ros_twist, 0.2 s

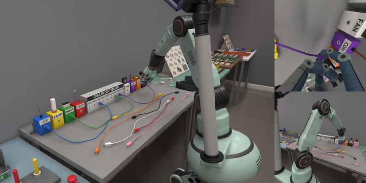R 496 -260 903, 45 -16 -88, 83 -28 48, 20, tips 0 29 102, 12 3 145, -12 3 145. Base. Camera -253 933 1354, 53 -77 -34, -82 -57 1

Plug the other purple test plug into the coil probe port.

twist: {linear: {x: 0.089, y: 0.084, z: -0.042}, angular: {x: 0.02, y: -0.04, z: 0.74}}
gripper: {position: 0.005}
thumb: {thumb_x: 0.000, thumb_y: 0.000, thumb_z: 0.000}
index: {index_x: 0.000, index_y: 0.000, index_z: 0.000}
middle: {middle_x: 0.000, middle_y: 0.000, middle_z: 0.000}
cmd_vel: {linear: {x: 0.000, y: 0.000}, angular: {z: 0.00}}
